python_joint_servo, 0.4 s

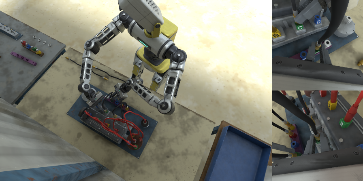R joints 71 15 -81 58 117 -56 -66, 545 55 98, -3 75 -66, 100 4 0, 14. L joints 76 32 -108 120 15 -66 89, 449 24 79, 70 -30 -65, -39 -92 -1, 14. Torso joints 462. Base. Camera 613 421 1176, -28 -27 -92, -70 71 1
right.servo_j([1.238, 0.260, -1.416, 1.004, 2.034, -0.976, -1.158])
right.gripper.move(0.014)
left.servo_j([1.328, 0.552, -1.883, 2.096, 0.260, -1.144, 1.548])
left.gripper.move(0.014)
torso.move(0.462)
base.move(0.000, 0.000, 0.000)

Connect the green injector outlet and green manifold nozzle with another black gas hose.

right.servo_j([1.203, 0.207, -1.429, 0.893, 2.028, -0.998, -1.204])
right.gripper.move(0.000)
left.servo_j([1.313, 0.534, -1.922, 2.030, 0.280, -1.094, 1.558])
left.gripper.move(0.000)
torso.move(0.461)
